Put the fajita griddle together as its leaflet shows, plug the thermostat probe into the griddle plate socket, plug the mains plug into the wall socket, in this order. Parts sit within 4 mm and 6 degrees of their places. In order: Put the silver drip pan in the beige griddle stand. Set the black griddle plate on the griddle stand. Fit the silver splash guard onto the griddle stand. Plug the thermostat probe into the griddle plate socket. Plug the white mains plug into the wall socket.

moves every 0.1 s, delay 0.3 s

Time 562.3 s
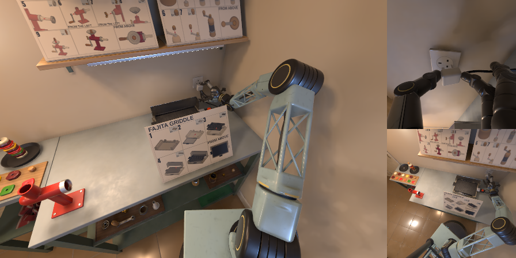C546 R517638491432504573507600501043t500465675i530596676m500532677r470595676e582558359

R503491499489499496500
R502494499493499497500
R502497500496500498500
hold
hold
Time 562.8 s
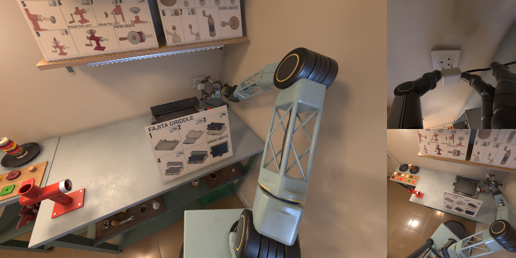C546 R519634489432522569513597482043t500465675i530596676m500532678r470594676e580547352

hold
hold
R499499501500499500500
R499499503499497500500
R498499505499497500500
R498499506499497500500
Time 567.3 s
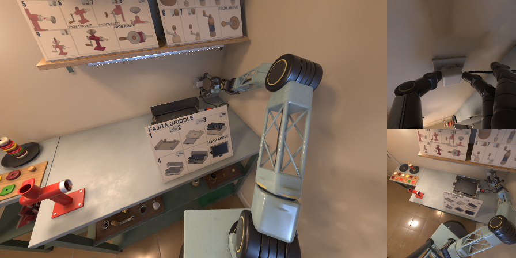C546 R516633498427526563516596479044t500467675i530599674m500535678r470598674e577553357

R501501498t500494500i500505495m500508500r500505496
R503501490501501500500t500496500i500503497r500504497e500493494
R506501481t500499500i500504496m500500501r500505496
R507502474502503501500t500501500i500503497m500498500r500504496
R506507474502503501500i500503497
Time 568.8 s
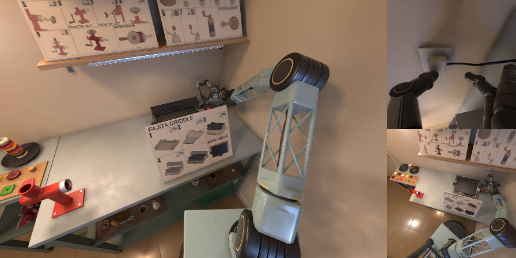C546 R515641490431521569513598484061t500458675i530620661m500542678r470625657e580552356

R493503515t500497502
Rt500495503i500504496
Rt500493503
Rt500492503
Rt500491504i500503497
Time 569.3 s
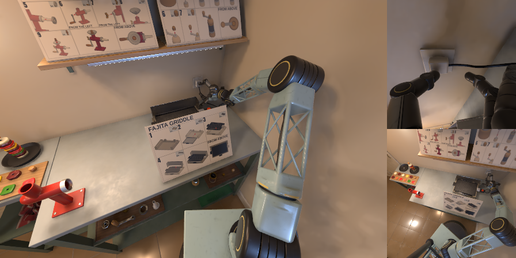C546 R514641493431517570512598487058t500461674i530622659m500542678r470625657e579555359

R496502509495501499500t500490504i500503497
R500498502496501499500t500489504
R505489492497500498500t500489504
R511477482497499495500t500488503i500503497
R514466474497499492500t500495500
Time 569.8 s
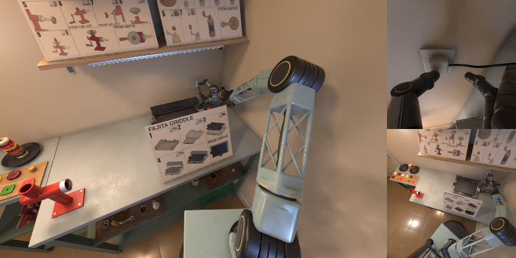C546 R514641492431517570512599488059t500460675i530621660m500542678r470625657e580555358

R514461474496499489500t500503498
R513460475495498488500t500506497i500503497
R514461474494498488500t500505498
R516465470494498488500i500503497
R517470467495497488500i500503497
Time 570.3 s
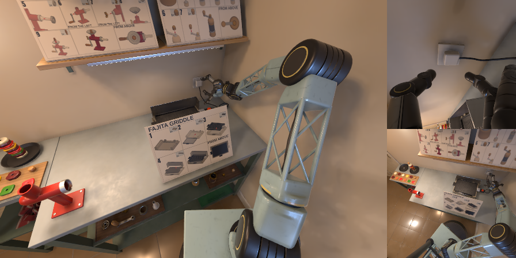C546 R520627482433527569523596485067t500452677i530620661m500542678r470625657e579541346

R518479463496497489500i500503497
R519488459496497490500i500506494
R518495461496498491500
R515500467496498493500
R511503478497498496500
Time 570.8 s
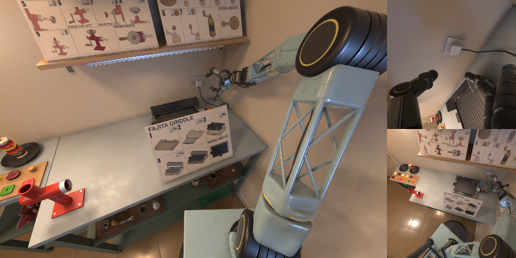C546 R529613466437545564542588479063t500456676i530617663m500542678r470625657e572523325

R506503489
R502501496499499499500
hold
hold
hold
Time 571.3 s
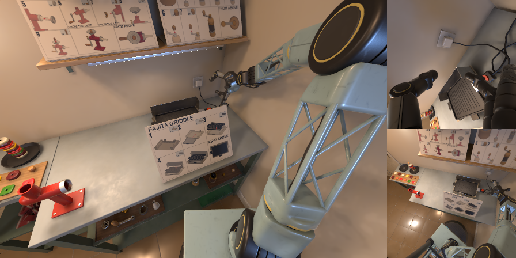C546 R534613454440552561549584476063t500456676i530619662m500542678r470625657e569517314

hold
hold
hold
hold
hold
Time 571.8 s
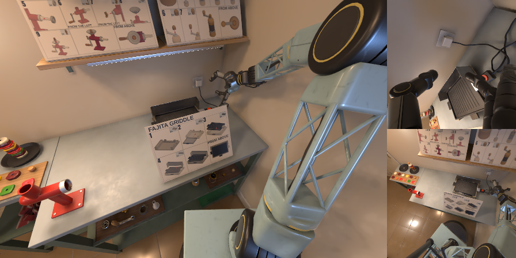C546 R534613454440553560550583476063t500456676i530619662m500542678r470625657e568516314

hold
hold
hold
hold
hold
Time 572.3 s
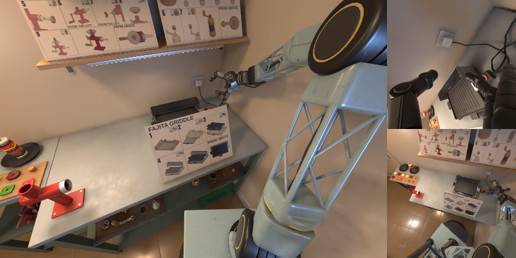C546 R534613454440553560550583476063t500456676i530619662m500542678r470625657e568516314

done
